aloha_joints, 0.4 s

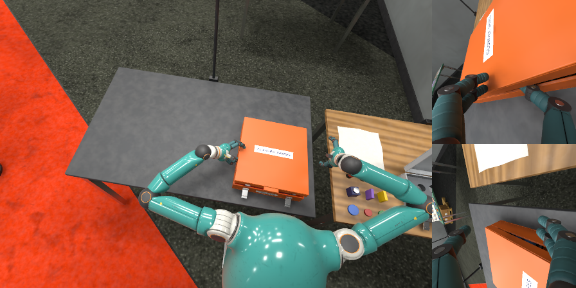R joints 123 87 -65 133 75 -86 -104, 525 -209 163, 64 -1 -77, -77 0 -64, 115, tips 0 -67 145, 12 66 147, -12 65 146. L joints 19 85 23 130 -70 48 -166, 456 210 101, 42 -73 -55, -73 10 -68, 51, tips 0 34 145, 12 -33 147, -12 -36 146. Torso joints 317. Base. Camera -53 285 1124, 46 5 -89, 19 -98 5
[0.340, 1.490, 0.405, 2.270, -1.225, 0.834, -2.898, 0.41, 0.000, 0.034, 0.145, 0.012, -0.033, 0.147, -0.012, -0.036, 0.146, 2.155, 1.518, -1.137, 2.320, 1.309, -1.494, -1.810, 0.91, 0.000, -0.067, 0.145, 0.012, 0.066, 0.147, -0.012, 0.065, 0.146, 0.317, 0.000, 0.000, 0.000]

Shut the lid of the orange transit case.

[0.347, 1.500, 0.402, 2.267, -1.219, 0.837, -2.891, 0.29, 0.000, 0.031, 0.144, 0.012, -0.034, 0.147, -0.012, -0.032, 0.147, 2.155, 1.518, -1.137, 2.320, 1.309, -1.494, -1.810, 0.91, 0.000, -0.067, 0.145, 0.012, 0.065, 0.146, -0.012, 0.065, 0.146, 0.316, 0.000, 0.000, 0.000]
